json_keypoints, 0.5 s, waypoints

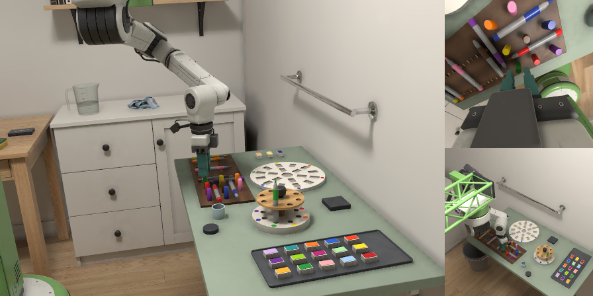R 569 76 828, 0 0 -100, -34 -94 0, 23. Base. Camera 402 -1222 1334, 16 93 -32, 98 -19 -5
{"arm": {"points": [568.8, 75.8, 947.9, 576.2, 95.9, 827.9, 561.3, 55.2, 828.0]}, "base": [0.0, 0.0, 0.000]}

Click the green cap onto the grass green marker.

{"arm": {"points": [569.3, 77.3, 917.8, 576.8, 97.5, 797.8, 561.9, 56.8, 797.9]}, "base": [0.3, -0.2, 0.000]}
